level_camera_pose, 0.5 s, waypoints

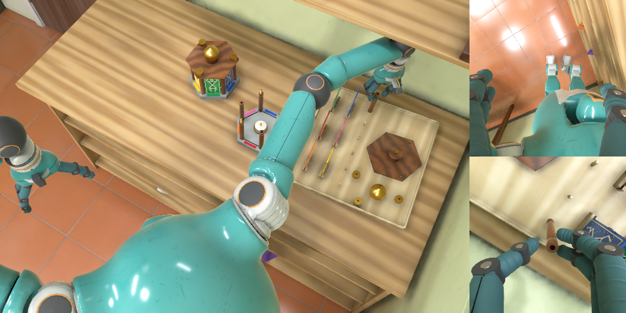R 417 1154 794, 0 100 0, -98 0 -20, 20, tips 0 -19 146, 12 19 147, -12 18 146. L -421 880 371, 0 100 0, 88 0 47, 126, tips 0 75 145, 12 -74 147, -12 -74 147. Base. Camera 1257, -3 89 45, 100 3 0
R604788449500600500402500480020t500500500i500500500m500500500 L395720343500600500588500547126t500500500i500500500m500500500 B500500500

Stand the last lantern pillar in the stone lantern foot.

R604788449500600500402500480006t500509500i500493500m500494500
